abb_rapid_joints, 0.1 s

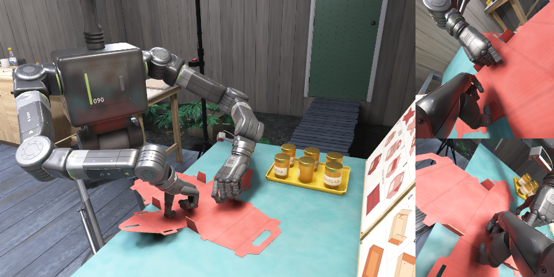R joints 66 10 -68 66 84 -75 -58, 495 35 0, 3 -10 -99, -25 96 -11, 18, tips 17 24 106, 17 70 108, 6 44 75, -10 40 66, -21 39 60. L joints 55 41 -54 82 88 -57 -56, 551 169 18, 19 -6 -98, -23 97 -10, 19, tips 17 -23 107, 17 -70 107, 6 -43 74, -10 -40 66, -21 -39 60. Torso joints 268. Base. Camera 1172 -269 554, -78 48 -40, 54 84 -5
T_ROB_R: MoveAbsJ [65.9,9.9,-68.2,65.6,84.0,-74.8,-57.8], vmax, fine, tool0;
T_ROB_R: g_MoveTo 18.3;
T_ROB_R: Set_thumb [17.1,23.6,106.4];
T_ROB_R: Set_index [16.9,70.2,107.5];
T_ROB_R: Set_middle [6.4,43.7,74.6];
T_ROB_R: Set_ring [-9.9,40.0,66.2];
T_ROB_R: Set_little [-20.9,39.3,59.6];
T_ROB_L: MoveAbsJ [54.7,41.3,-54.5,82.2,88.3,-57.5,-55.5], vmax, fine, tool0;
T_ROB_L: g_MoveTo 19.0;
T_ROB_L: Set_thumb [16.9,-22.9,106.7];
T_ROB_L: Set_index [16.9,-70.4,107.4];
T_ROB_L: Set_middle [6.4,-43.4,74.4];
T_ROB_L: Set_ring [-9.8,-40.1,66.0];
T_ROB_L: Set_little [-21.5,-39.1,59.7];
Set_torso [268.2];
Set_base [0.0,0.0,0.0];

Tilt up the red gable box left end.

T_ROB_R: MoveAbsJ [65.5,9.3,-69.2,64.7,82.9,-74.5,-57.6], vmax, fine, tool0;
T_ROB_R: g_MoveTo 25.6;
T_ROB_R: Set_thumb [16.8,24.3,106.5];
T_ROB_R: Set_index [13.9,84.6,113.4];
T_ROB_R: Set_middle [6.3,43.7,74.7];
T_ROB_R: Set_ring [-9.9,40.0,65.4];
T_ROB_R: Set_little [-20.6,39.3,59.7];
T_ROB_L: MoveAbsJ [55.9,44.8,-52.7,84.8,90.8,-60.3,-55.3], vmax, fine, tool0;
T_ROB_L: g_MoveTo 17.9;
T_ROB_L: Set_thumb [16.9,-23.9,106.7];
T_ROB_L: Set_index [16.7,-70.7,107.7];
T_ROB_L: Set_middle [6.8,-43.4,74.3];
T_ROB_L: Set_ring [-9.9,-40.2,65.4];
T_ROB_L: Set_little [-21.7,-39.1,59.8];
Set_base [0.0,-0.1,0.0];
